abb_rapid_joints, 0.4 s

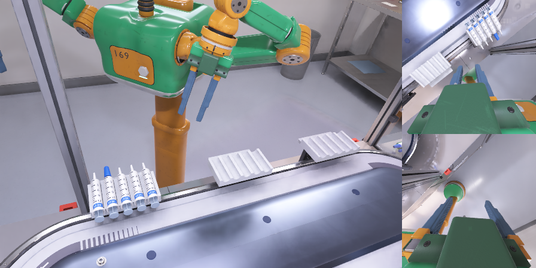R joints 150 45 -128 82 -53 104 -152, 348 -251 404, 0 0 -100, 0 -100 0, 80. L joints 27 106 20 126 -52 97 -121, 260 242 389, 28 -15 -95, 22 -95 22, 30. Torso joints 877. Camera 709 439 744, -72 -27 -65, -41 91 8
T_ROB_R: MoveAbsJ [149.5,45.5,-128.5,82.2,-53.5,104.2,-152.5], vmax, fine, tool0;
T_ROB_R: g_MoveTo 80.0;
T_ROB_L: MoveAbsJ [26.6,106.0,20.2,126.4,-52.0,97.5,-121.5], vmax, fine, tool0;
T_ROB_L: g_MoveTo 29.8;
Set_torso [877.2];

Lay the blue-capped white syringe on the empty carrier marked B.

T_ROB_R: MoveAbsJ [149.2,45.3,-128.5,82.1,-53.5,104.0,-152.5], vmax, fine, tool0;
T_ROB_L: MoveAbsJ [47.0,96.8,-5.1,129.8,-63.8,93.1,-114.7], vmax, fine, tool0;
T_ROB_L: g_MoveTo 16.8;
